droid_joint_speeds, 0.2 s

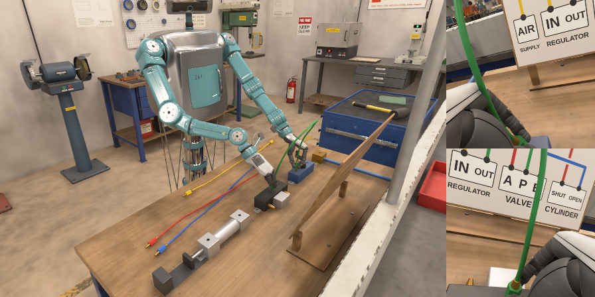R joints 42 15 -45 59 10 -44 73, 631 -158 75, 21 34 -92, 90 -43 4, 2, tips 15 35 124, 16 59 126, 7 45 62. L joints 47 -3 -47 44 -1 -46 82, 628 33 74, 18 -35 -92, -90 -44 -1, 0, tips 15 -37 123, 16 -57 125, 6 -45 62. Torso joints 438. Base. Camera 1094 -918 653, -62 66 -44, 74 68 -2

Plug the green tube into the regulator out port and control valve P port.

[0.00, 0.00, 0.00, 0.00, 0.00, 0.00, 0.00, 1.00, 0.000, 0.000, 0.000, 0.000, 0.000, 0.000, 0.000, 0.000, 0.000, 0.00, 0.00, 0.00, 0.00, 0.00, 0.00, 0.00, 1.00, 0.003, -0.008, -0.002, 0.004, 0.008, -0.003, 0.000, 0.000, 0.000, 0.000, 0.000, 0.000, 0.00]
